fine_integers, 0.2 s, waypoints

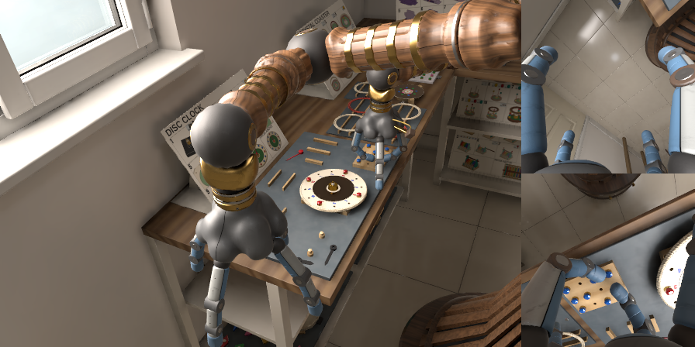R 454 -182 45, 0 0 -100, 95 32 0, 18, tips 0 -19 163, 146 0 158, 0 18 163, -146 0 158. L 446 549 291, 0 0 -100, 0 -100 0, 195, tips 0 110 179, 110 0 179, 0 -110 179, -110 0 179. Camera 141 940 867, 45 -67 -59, -87 -48 -11
45444,-18239,4529,18372,25460,-16,1759,0,-1879,16293,14555,0,15781,-28,1839,16282,-14568,-2,15761,44564,54939,29112,-31406,5,30,19540,0,10972,17884,10980,1,17880,0,-10980,17880,-10983,1,17879

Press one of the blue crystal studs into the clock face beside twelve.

45477,-18166,3414,18371,25468,-17,1769,0,-1898,16309,14469,0,15808,-27,1870,16303,-14576,-2,15752,44573,54958,29100,-31409,6,14,19540,0,10972,17885,10980,1,17880,0,-10980,17880,-10984,1,17878
